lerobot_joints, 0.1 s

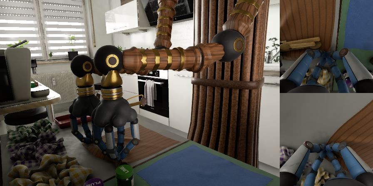R joints -26 18 32 80 -9 -95 -85, 668 -210 774, 0 0 -100, 17 98 0, 3, tips 0 -13 175, 10 -1 173, 0 10 173, -12 1 174. L joints -20 28 -6 65 2 -93 -30, 699 -11 796, 0 0 -100, -58 81 0, 6, tips 0 13 175, 11 2 174, -2 -12 174, -9 1 173. Torso joints 500. Base. Camera 1019 409 1100, -70 -68 -22, -69 72 -5
{"right_j1.pos": -26.2, "right_j2.pos": 17.8, "right_j3.pos": 31.7, "right_j4.pos": 80.3, "right_j5.pos": -9.0, "right_j6.pos": -94.8, "right_j7.pos": -85.2, "right_grip.pos": 2, "right_thumb_x.pos": 0.0, "right_thumb_y.pos": -12.9, "right_thumb_z.pos": 174.6, "right_index_x.pos": 9.5, "right_index_y.pos": -1.0, "right_index_z.pos": 172.8, "right_middle_x.pos": -0.2, "right_middle_y.pos": 9.8, "right_middle_z.pos": 172.8, "right_ring_x.pos": -11.8, "right_ring_y.pos": 1.0, "right_ring_z.pos": 174.3, "left_j1.pos": -19.8, "left_j2.pos": 28.0, "left_j3.pos": -5.5, "left_j4.pos": 65.4, "left_j5.pos": 1.9, "left_j6.pos": -93.0, "left_j7.pos": -29.7, "left_grip.pos": 3, "left_thumb_x.pos": 0.0, "left_thumb_y.pos": 12.8, "left_thumb_z.pos": 174.6, "left_index_x.pos": 11.0, "left_index_y.pos": 2.0, "left_index_z.pos": 174.1, "left_middle_x.pos": -2.3, "left_middle_y.pos": -12.4, "left_middle_z.pos": 174.2, "left_ring_x.pos": -8.8, "left_ring_y.pos": 0.8, "left_ring_z.pos": 172.8, "t1.pos": 499.5, "forward.pos": 0.0, "left.pos": 0.0, "turn_left.pos": 0.0}

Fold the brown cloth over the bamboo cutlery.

{"right_j1.pos": -26.1, "right_j2.pos": 17.7, "right_j3.pos": 31.8, "right_j4.pos": 79.9, "right_j5.pos": -8.9, "right_j6.pos": -94.6, "right_j7.pos": -85.2, "right_grip.pos": 0, "right_thumb_x.pos": 0.0, "right_thumb_y.pos": -6.2, "right_thumb_z.pos": 170.9, "right_index_x.pos": -0.3, "right_index_y.pos": 0.2, "right_index_z.pos": 167.0, "right_middle_x.pos": -0.1, "right_middle_y.pos": 0.0, "right_middle_z.pos": 166.9, "right_ring_x.pos": 1.1, "right_ring_y.pos": -0.2, "right_ring_z.pos": 166.5, "left_j1.pos": -19.8, "left_j2.pos": 28.1, "left_j3.pos": -5.5, "left_j4.pos": 65.4, "left_j5.pos": 1.9, "left_j6.pos": -93.0, "left_j7.pos": -29.7, "left_grip.pos": 0, "left_thumb_x.pos": 0.0, "left_thumb_y.pos": 6.5, "left_thumb_z.pos": 170.9, "left_index_x.pos": -1.2, "left_index_y.pos": 0.4, "left_index_z.pos": 166.8, "left_middle_x.pos": -0.1, "left_middle_y.pos": 0.1, "left_middle_z.pos": 166.6, "left_ring_x.pos": 1.2, "left_ring_y.pos": -0.3, "left_ring_z.pos": 166.7, "t1.pos": 499.3, "forward.pos": 0.0, "left.pos": 0.0, "turn_left.pos": 0.0}
